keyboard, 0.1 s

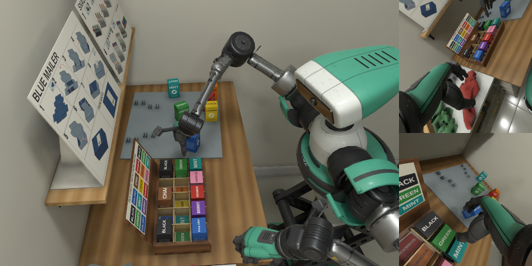R -74 877 890, 0 100 1, -27 -1 96, 64, tips 15 8 124, 24 87 125, 7 86 125, -10 40 66, -21 39 59. L 136 783 410, 0 100 0, 85 0 -53, 60, tips 15 -9 125, 24 -84 126, 6 -84 125, -10 -40 66, -21 -39 59. Base. Camera 1026, -1 68 74, 100 1 0

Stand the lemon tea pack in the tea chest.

R> d7 r2 w23 q6
